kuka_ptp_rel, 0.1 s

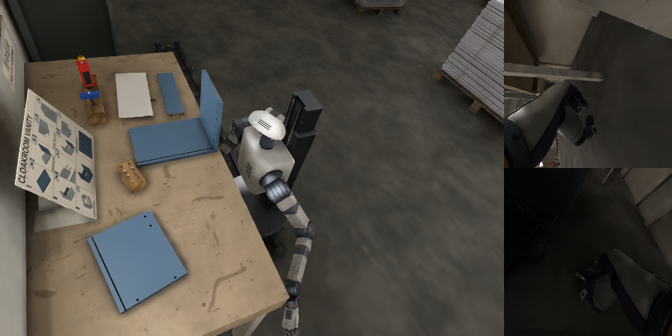R joints -12 32 -29 75 -102 40 86, 262 -221 21, 0 0 -100, 23 97 0, 0, tips 18 36 106, 19 53 108, 7 45 63, -10 42 56, -22 41 51. L joints -35 20 55 96 6 -43 -6, 137 751 282, -32 52 -79, -80 -60 -7, 8, tips 18 -30 106, 18 -64 108, 6 -43 74, -10 -40 66, -22 -39 60. Torso joints 223. Base. Camera 702 871 1888, -37 -53 -76, -90 39 16

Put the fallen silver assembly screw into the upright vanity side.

R: PTP_REL {A1 -0.19, A2 0.27, A3 0.01, A4 0.65, A5 -0.26, A6 0.03, A7 0.57}
L: GRIP(8.5)
